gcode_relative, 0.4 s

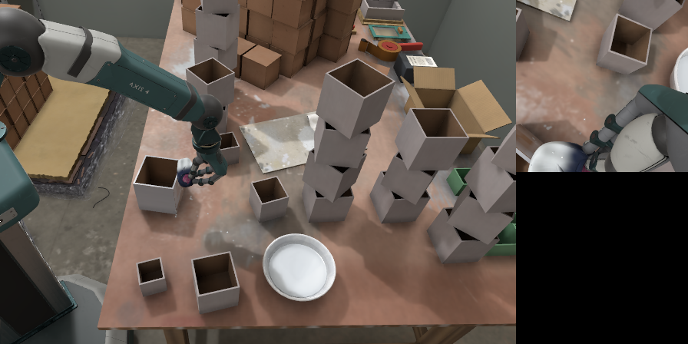R 211 539 944, -44 -40 -80, 59 55 -59, 0, tips 11 35 124, 23 45 124, 5 49 126. Base. Camera 775 180 1709, -46 48 -74, 65 75 8

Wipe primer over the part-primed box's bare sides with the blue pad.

G91 G1 X-0.2 Y-1.7 Z13.0 A0.0 B0.0 C0.5 S0.0
